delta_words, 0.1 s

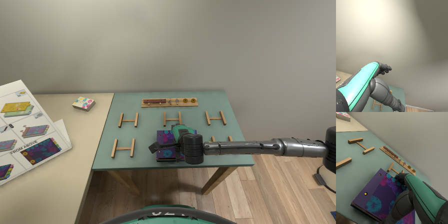R 33 534 273, -6 100 4, -7 -4 100, 96, tips 16 -20 118, 21 113 118, 5 106 125, -12 109 120, -27 105 102. L -59 34 367, 82 51 24, 36 -14 -92, 96, tips 15 12 123, 21 -106 124, 4 -106 125, -13 -107 122, -28 -104 102. Base. Head 0 48. Camera 564, 0 77 64, 100 0 0

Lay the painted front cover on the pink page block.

R right 1 away 2 tipaway 0 close 1t497505501i500499500m500494501r500493502l500501500 L right 0 B500500500 E499500
